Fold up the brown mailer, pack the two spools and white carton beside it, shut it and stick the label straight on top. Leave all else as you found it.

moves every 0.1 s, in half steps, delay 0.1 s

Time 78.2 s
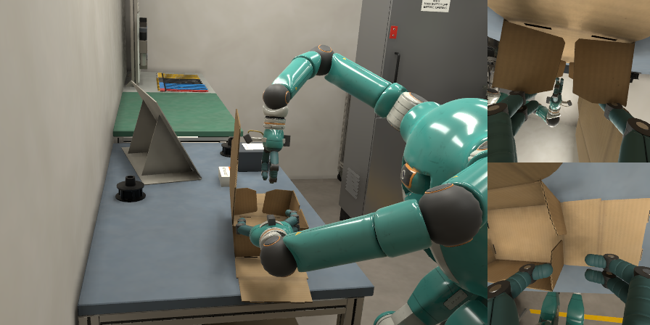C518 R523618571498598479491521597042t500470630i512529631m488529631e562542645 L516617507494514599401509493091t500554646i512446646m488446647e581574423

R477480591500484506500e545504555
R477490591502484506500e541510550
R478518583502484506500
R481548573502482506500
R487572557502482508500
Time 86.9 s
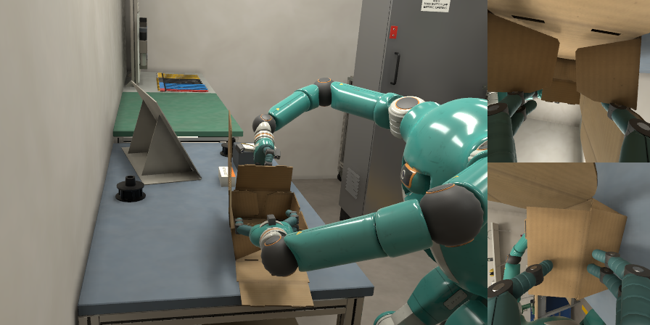C518 R519614559499545411483588545055t500468640i512543647m488536645e570568664 L516617507493515599401507492099t500559645i512442647m488443647e581574422

R502514480549510514500t500492501i500499497m500504498
R501518483549512514500t500495500m500501498
R500522485546512513500t500501499i500499500m500499500
R497526490542512514500t500509498i500494500m500494500e477430434
R496530495536510514500t500517496i500488499m500489499e479442435
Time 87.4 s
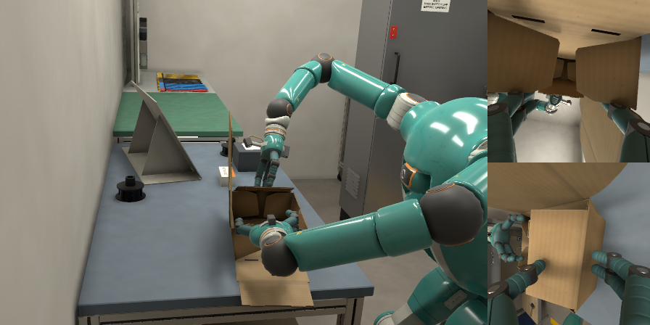C518 R520618555485578439480558579067t500457642i512541643m488541643e564547652 L516617507493515599401507492099t500558645i512442647m488443647e581574422

R495530497530510514500t500525493i500481497m500482497
R494530500526510510500t500519495i500487497m500487497
R492526502526510509500t500514496i500491498m500491498
R494524500525510507500t500503498i500499499m500499499
R494522500527510506500t500496501i500503501m500503501
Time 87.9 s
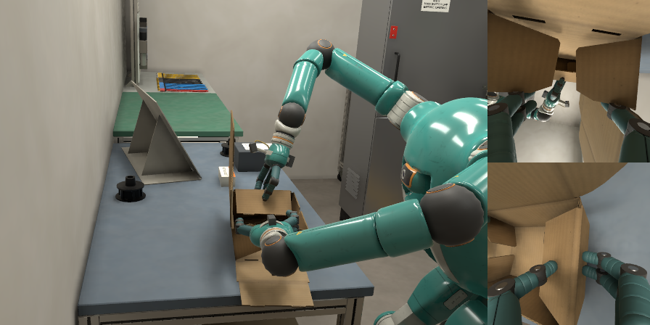C518 R519626555471589464482532593032t500477637i512526641m488526641e559537637 L516617507493515599401507492098t500558646i512442647m488443647e581574422

R492522502527510504500t500494502e483486440
R492522502526510502500t500493502i500506501m500506501e485488440
R493520504525508498500t500492502i500508501m500508501e486492444
R494520506523508493500t500493502i500508501m500508501e487498452
R496516506518506490500m500506500
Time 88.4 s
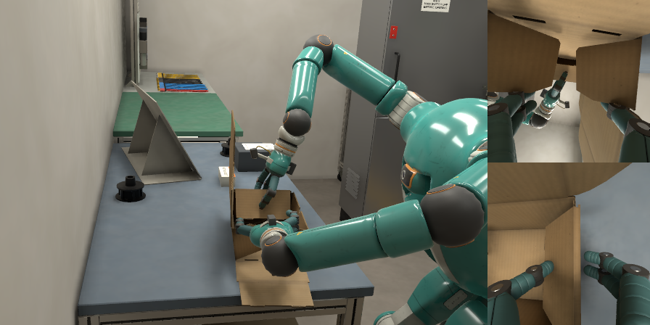C518 R518630555466593487489510599045t500469638i512531642m488531642e556532623 L516617507493515599401507492098t500558646i512442647m488443647e581574422

R499512504510504493500i500503500
hold
R499510503
hold
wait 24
R500506500503502495500 L501510497501500496500t500496500i500503500m500504500
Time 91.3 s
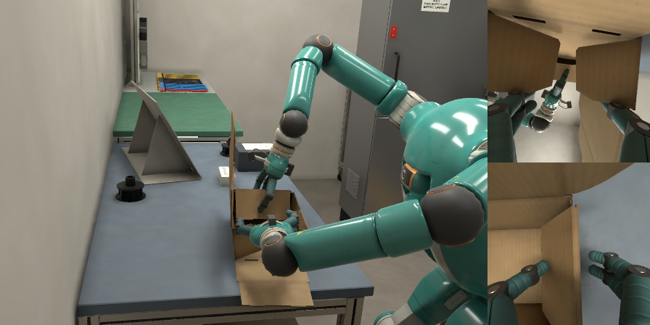C518 R517630555469595495492503600056t500464639i512537643m488537642e554532618 L516617507493515599401507492098t500558646i512442647m488443647e581574422

R501504496501502491500 L504508494t500488500i500509500m500511500
L506506492500500494500t500477499i500517500m500519500
R502506499501500496500t500501500 L508502493t500468497i500524500m500525499
R502504499 L508496498500500494500t500470496i500522499m500522498
L505490503t500478496i500518498m500518498
